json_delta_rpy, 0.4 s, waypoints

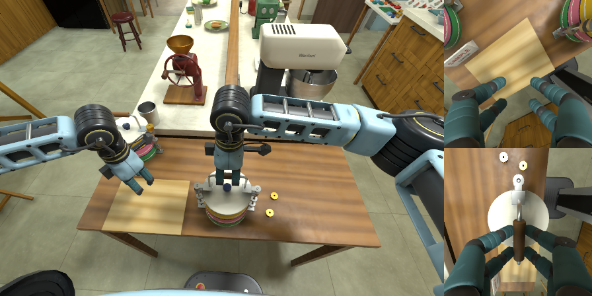R 380 7 236, -2 0 -100, -100 -3 2, 10, tips 19 -11 130, 19 15 131, -19 15 131, -19 -12 130. L 360 258 199, 0 0 -100, -55 -83 0, 33, tips 19 25 131, 19 -25 131, -19 -25 131, -19 24 131. Base. Head 4 53. Camera 128 6 683, 60 4 -80, 6 -100 0

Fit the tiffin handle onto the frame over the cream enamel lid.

{"right": {"position": {"x": -0.2, "y": 0.0, "z": -10.3}, "grip": 0.00, "thumb": {"thumb_x": 0.0, "thumb_y": 25.9, "thumb_z": -14.9}, "index": {"index_x": 0.0, "index_y": -39.4, "index_z": -27.4}, "middle": {"middle_x": 0.0, "middle_y": -37.0, "middle_z": -24.9}, "ring": {"ring_x": 0.0, "ring_y": 34.0, "ring_z": -23.0}}, "left": {"position": {"x": -0.1, "y": 0.1, "z": 0.0}, "thumb": {"thumb_x": 0.0, "thumb_y": 0.2, "thumb_z": 0.0}, "index": {"index_x": 0.0, "index_y": -0.4, "index_z": 0.1}, "middle": {"middle_x": 0.0, "middle_y": -0.7, "middle_z": -0.2}, "ring": {"ring_x": 0.0, "ring_y": 0.4, "ring_z": 0.1}}, "head": {"pan": -0.1, "tilt": -0.1}}
